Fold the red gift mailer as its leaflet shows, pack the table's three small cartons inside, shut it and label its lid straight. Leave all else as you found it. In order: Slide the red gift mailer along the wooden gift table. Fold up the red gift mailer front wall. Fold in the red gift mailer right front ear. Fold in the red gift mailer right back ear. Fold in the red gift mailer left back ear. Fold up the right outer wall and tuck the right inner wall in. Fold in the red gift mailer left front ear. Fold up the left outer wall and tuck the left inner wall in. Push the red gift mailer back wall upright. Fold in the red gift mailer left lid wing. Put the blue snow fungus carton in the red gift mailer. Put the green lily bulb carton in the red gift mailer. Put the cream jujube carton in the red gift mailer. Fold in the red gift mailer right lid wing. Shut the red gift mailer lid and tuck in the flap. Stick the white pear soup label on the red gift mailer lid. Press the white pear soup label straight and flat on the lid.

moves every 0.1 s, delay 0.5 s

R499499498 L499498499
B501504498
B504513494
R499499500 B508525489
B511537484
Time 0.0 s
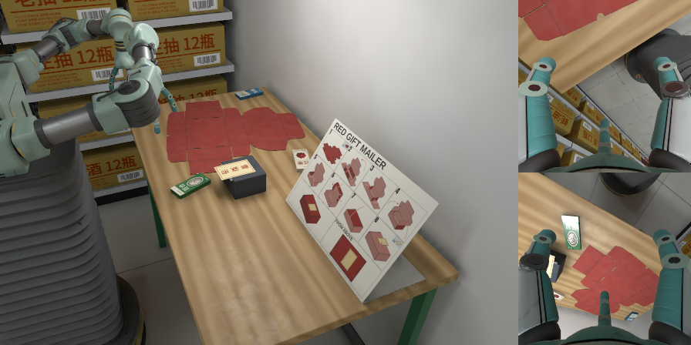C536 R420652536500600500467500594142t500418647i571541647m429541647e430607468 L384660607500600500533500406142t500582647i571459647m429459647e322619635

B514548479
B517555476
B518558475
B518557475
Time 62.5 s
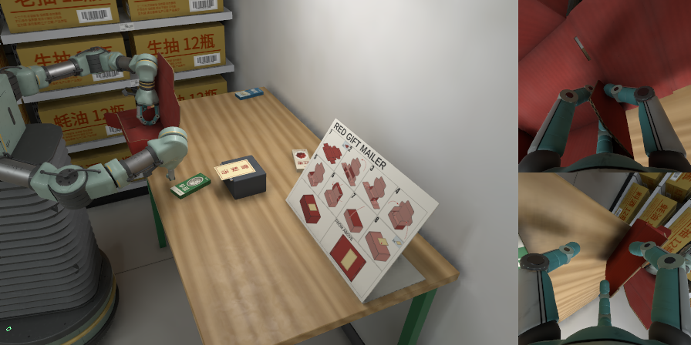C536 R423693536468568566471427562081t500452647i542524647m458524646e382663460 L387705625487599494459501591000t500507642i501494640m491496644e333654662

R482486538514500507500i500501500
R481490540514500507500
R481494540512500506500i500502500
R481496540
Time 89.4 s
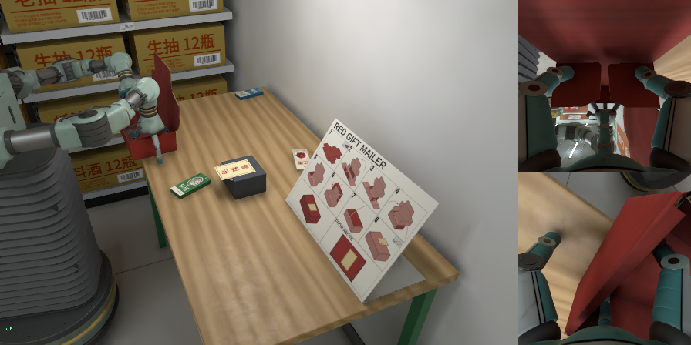C536 R405705572498600503457497590125t500424647i557535648m441536648e384645504 L378696625533567433563537568099t500557647i550471647m450471647e292672679

Ri515503498m493499499 Lt500504500i504498500m496498500
R496518498496499496500i516503497m493499499
Ri514502496
hold
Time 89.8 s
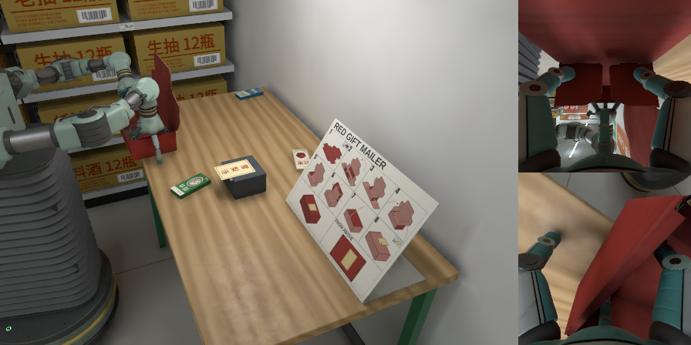C536 R405705572498600503457497590126t500424647i556536648m440537648e384645504 L376695627533567433563537569094t500554647i547473647m453473647e290671679

L499500499
Ri502498500m499499500
Ri500498501m500499500
Ri499497502
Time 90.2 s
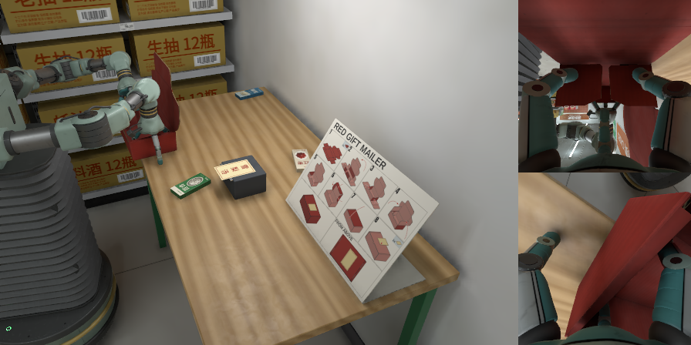C536 R405706572499600503457497590137t500424646i567539647m433538647e384645504 L376695627533567433563537568091t500554647i546474647m454474647e290671679

Rt500502501i497497502m501499500
Ri496496502
Ri495496503 Lt500499500i499500500
Rt500503501i493495503m502499501 L496498504498496502500t500497500i497502500m503502500
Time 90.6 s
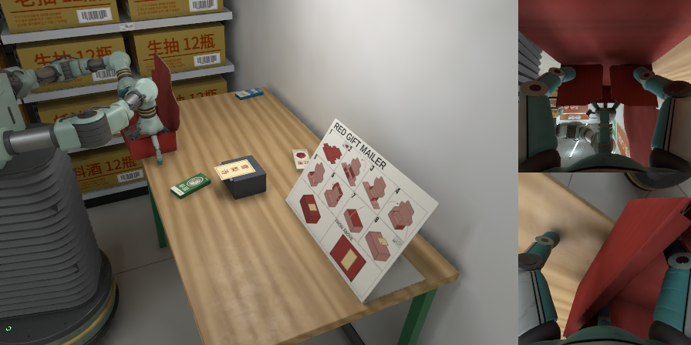C536 R405706572501600502456499590142t500423646i573541644m432538646e384645504 L376695627533567433563537568095t500555647i548473647m452473647e289671679

Ri492495503 L490495511495490506500t500493500i492504500m508504500
Ri491494504m503499502 L483493519492485509500t500498500i498501500m502501500
Ri489493504m504499502 L478491524490482511500t500491499i489506499m511506499
Ri488493504 L474493526490481512500t500499500i499501500m501500500
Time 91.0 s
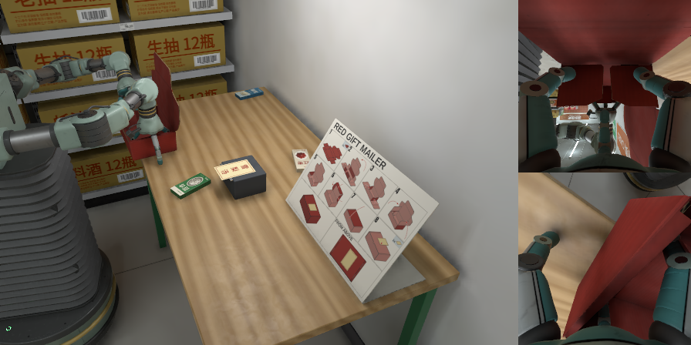C536 R405706572500600501456499590142t500423646i573541645m432538646e384645504 L376695627533567433563537568095t500555647i548473647m452472647e289671679

Rt500504501i487492504m505499502 L472494527489480513500m501500500
Ri486492505 L470497527489480513500t500501500m498499500
Ri485491505m506499502 L470498528489480513500i499500500m501501500
Rt500504502i483491506m507499503 L470500527490480512500t500497500i496502500m503502500
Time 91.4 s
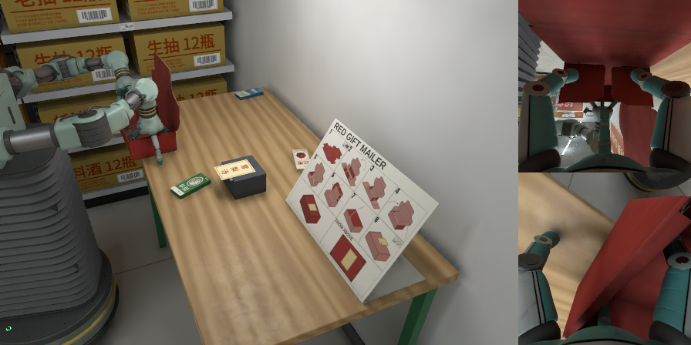C536 R405706572501600501456499590142t500423646i572541644m432538645e384645504 L374694630536566433555543572084t500550647i543475647m457475647e285669680

R498515498i482490506 L471502527490480512500t500493499i490506498m510506498
Rt500505502i481490506m508499503 L472505525490481512500t500498500i497502500m503502500
Ri480489506m509500503 L474507524489481512500t500491499i490506498m511506498
Rt500505501i479489506 L478510521489480513500t500500501i501499501m499500501
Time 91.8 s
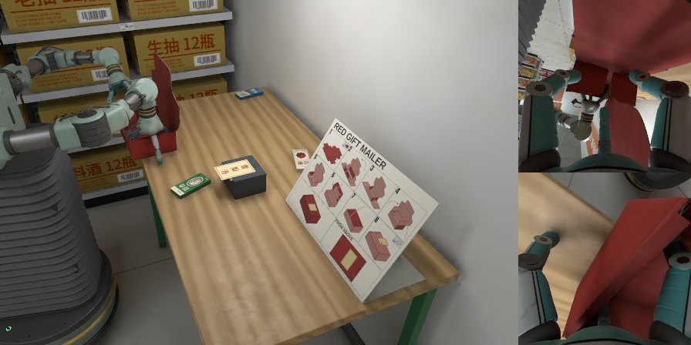C536 R405706572501600501456499590142t500423646i572541644m431538646e384645504 L365693639541563434533558575080t500549647i541476647m459476647e271659682

Ri478488506m510500503 L482512519489480513500
Ri477488507m511500503 L487515515490480513500t500501501m496498501
Rt500505501i476487507 L491517512490481512500
Ri475487506m512499503 L498520508490480512500
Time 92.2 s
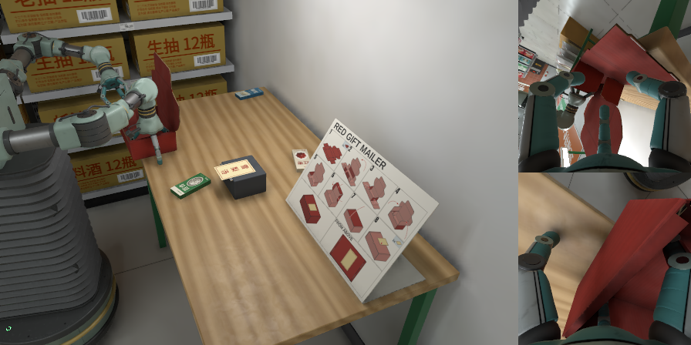C536 R405706572501600501456499590142t500423647i572541644m431538646e384645504 L356693647547561437508569572067t500543646i535480646m465480646e259643681

Ri475487506m513499503 L504523504489480512500
Ri474487506 L511519495491483511500
Rt500505501i473487506m514499503 L514512486493488508500
Ri473487505 L516500478
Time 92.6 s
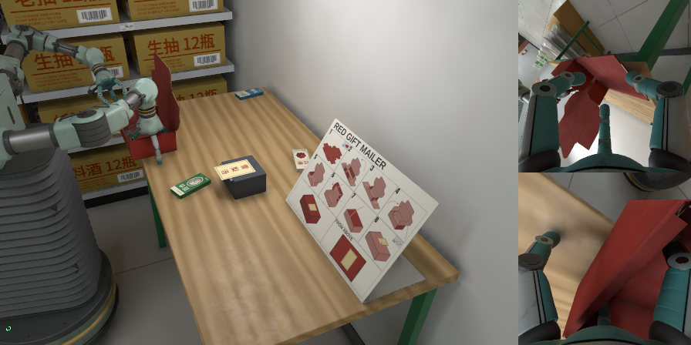C536 R405706572500600501456499590142t500424647i571540645m431538646e384645504 L349697654552560440483576562066t500543647i535480647m465480647e254635679

Ri472487505m514498503 L516492474499497502500
L513479476502499502500e505496500
Ri471487505 L510465482504500504500
Rt500505501i471487505m514498503 L508452486506500506500
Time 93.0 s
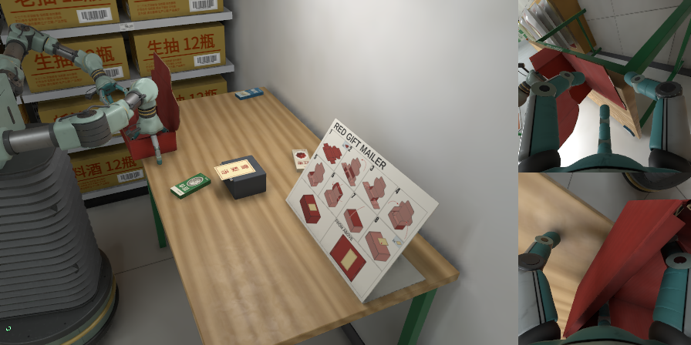C536 R405706572500600502456499590140t500424647i570539646m432539646e384645504 L350704656557561445461579547066t500541647i535479647m465480647e255635679

Rm514497503 L509447485507500507500
Ri470486505 L511447481507500508500
L514450476507500508500t500499499
Ri469486504m515497503 L517453471507500508500
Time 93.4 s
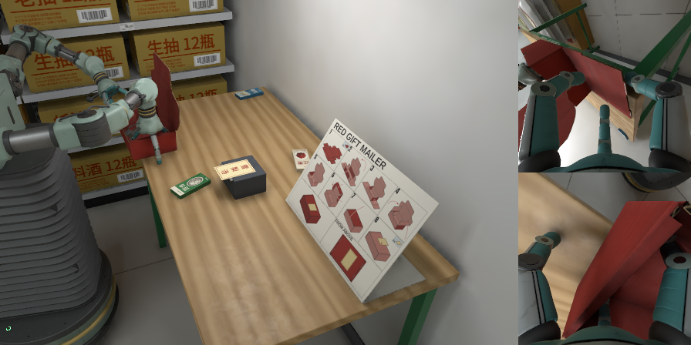C536 R404706572499600502456498590139t500424646i569539646m433539646e384645504 L355703649557562446455579543066t500541647i535479647m465480647e258636680

Ri468486504 L519457465507500508500t500498499
Rm515496503 L521461460507500507500
L523467457507500507500
Ri471488504 L523475455506500506500t500497500
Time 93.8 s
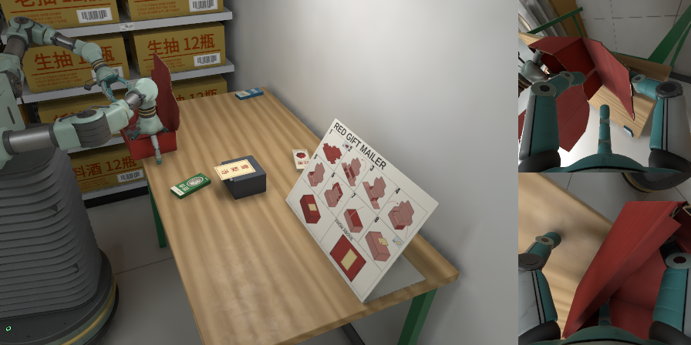C536 R404706572499600502456498590138t500425646i569539646m433539646e384645504 L357688645553569451450572548067t500542647i535479647m465480647e259626678

Ri473489504m513496504 L522484455
Ri475490504 L522491456
Rt500502501i477491504m512495504 L521495457
Rt500501500i479492504m511495503 L518498463
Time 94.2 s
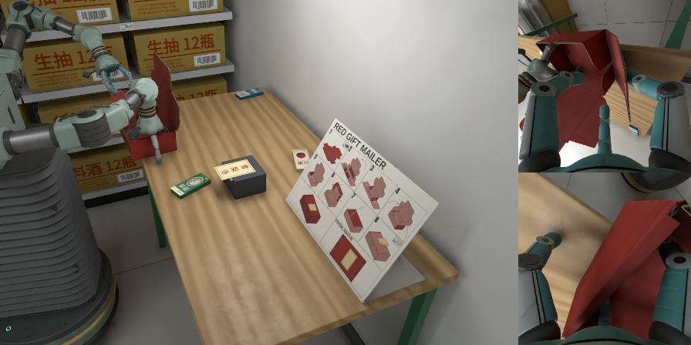C536 R404706572499600502456498590135t500425647i566537646m434539646e384645504 L362676637547577456444564552067t500543646i535479647m465480647e269609672

Rt500499500i481492504 L514499471
Ri483493504m510495503 L508500484
Rt500498500i484494504 L502500497
Rt500498500i485495504m509494503 L493501515t500501500e488512514
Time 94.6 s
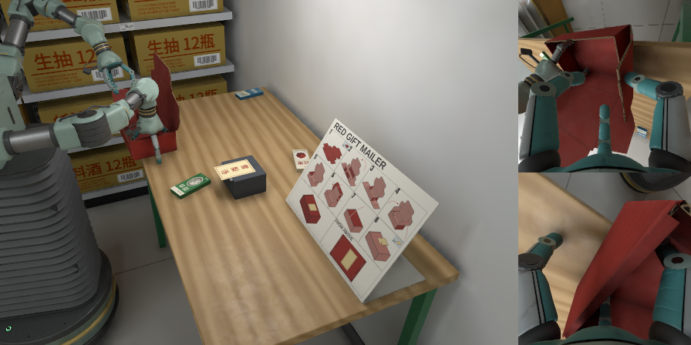C536 R404705572498600502456497590129t500427647i560535647m436539647e384645504 L369668622542582461440557556066t500541646i535479647m465480647e282595662

Rt500498500i486495504m508494503 L483504535
Rt500498500i488496503 L475509551498500498500
Rt500498500i489496503m507494503 L470514559497500496500
Ri491497502m506494502 L469522559494500494500
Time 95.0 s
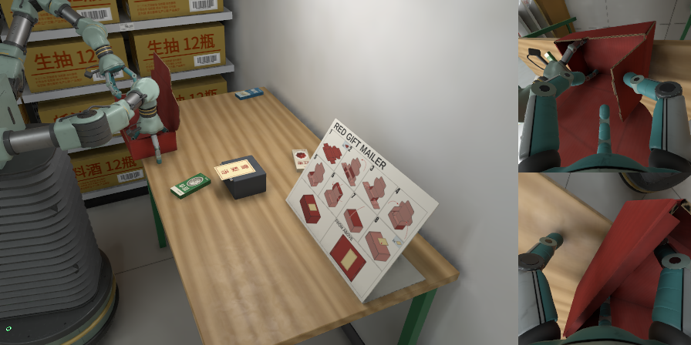C536 R404705572497600502456497590128t500427647i559535648m437539647e384645504 L374668612542582461440557556065t500540646i535479647m465480647e290590656

Ri492498502 L471532556493500493500t500501500
Ri493499501m505494501 L478531542493501493500
Ri495499501 L487523524
Rt500500499i496500501m504494501
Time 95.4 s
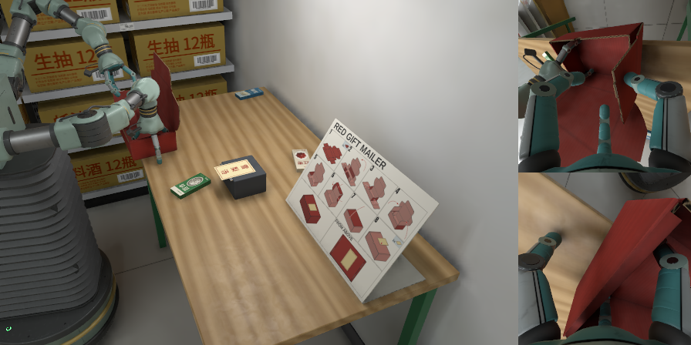C536 R405705572497600503456496590129t500425647i559535649m437539647e384645504 L370669620542582461440557556066t500540646i535479647m465480647e283595662

Ri497501502m503494502 L498503501
Ri498501502
Ri499502502m502494502
Ri500501501
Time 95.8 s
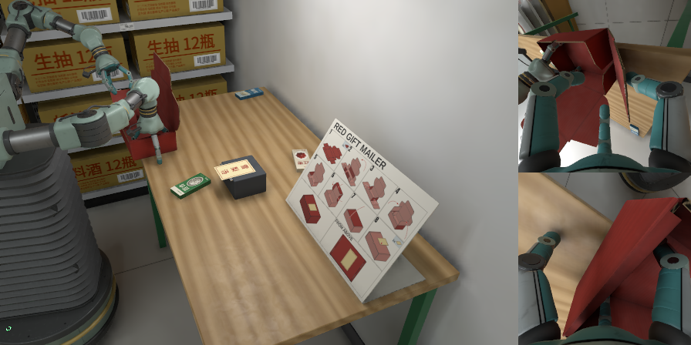C536 R405705572497600502456497590130t500424647i559535649m437538647e384645504 L361676638548575455445566551067t500541646i535479647m465480647e266614674

Ri501502500m501493501 L500499503500501500500t500503500i503499500m497498500
Ri503502500m500493501 L501499517500508500500
Ri504503500m499493501 L501499531499515499500t500504500i505498500m496497500
Ri505503500 L501499543498521499500t500504500i504498500m496498500
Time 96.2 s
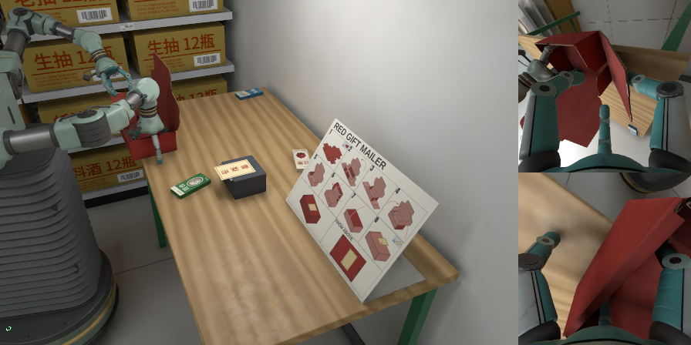C536 R405705572498600503455497589131t500424646i560536648m437539647e384645504 L360679640549574454447568551067t500542646i535479647m465480647e263618676

Ri505503500m498493501 L500500547497523498500t500504500i504497500m496498500
Ri506503499 L498505544497521498500
Ri507503499 L496514538498517498500m498499500
Ri507504498m499496500 L495528527
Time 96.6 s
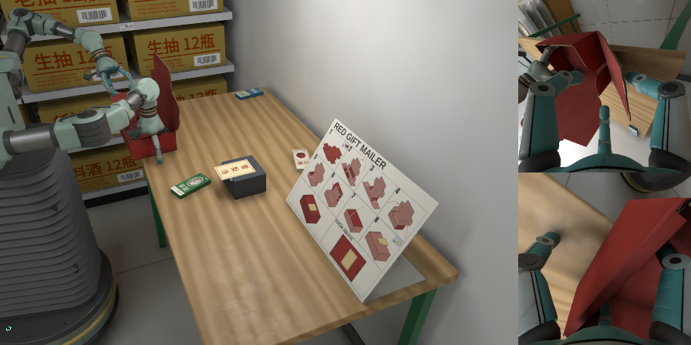C536 R405705572498600503455497589131t500424646i560536648m437539647e384645504 L360679642547574452449567553071t500544646i537479647m462478647e263619676

Ri508504498 L496537515499505499500
Rm501497501 L501537500499502499500
Rm502498501 L507531486498500499500
Rt500501501i500499501 L513518474497500498500
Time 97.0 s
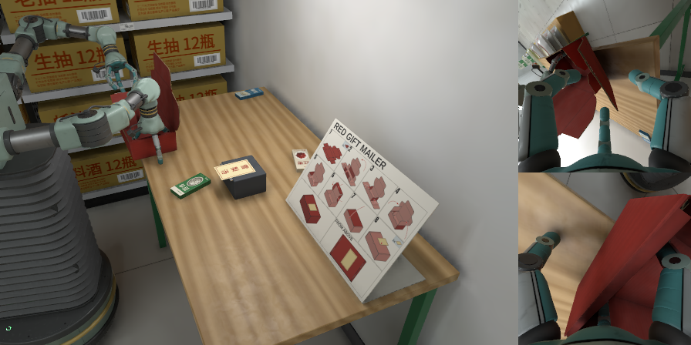C536 R405705572498600503456497590133t500424646i562537648m434536647e384645504 L359680657536572440463570561080t500548646i541476647m459476647e269627679

Ri498498501m503499502 L516507466495500497500
Ri497497502m503499502 L517492465492500496500
Rt500502501i495496502m504499502 L516481466489500495500
Ri494495502m504499502 L516475467488500494500
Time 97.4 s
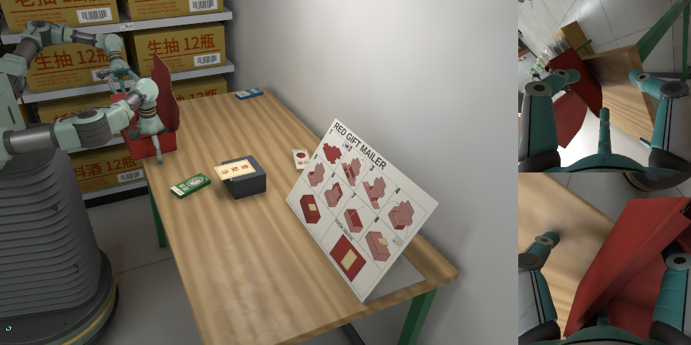C536 R405706572500600502456498590141t500423646i570541645m432535646e384645504 L359691661532570436468571563081t500548646i542476647m458476647e273632680

Ri493494503m504500502 L516474467487500493500
Ri492494503m505500502 L517477466487499493500
Ri491493504 L518481464486499493500
Ri490492504m506500502 L519486462486500493500
